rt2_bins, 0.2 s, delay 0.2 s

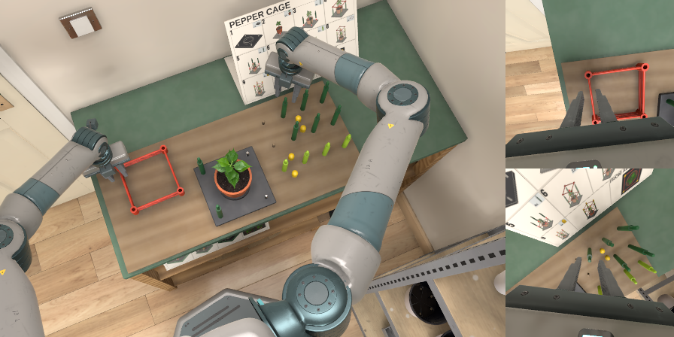R 595 -565 166, -1 1 -100, -82 -58 0, 41. L 677 -21 81, 0 0 -100, -15 -99 0, 30. Base. Camera 114 -140 1428, 26 -16 -95, -54 -84 0

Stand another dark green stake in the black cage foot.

0 128 128 128 128 128 128 174 128 128 128 128 128 128 196 128 128 128
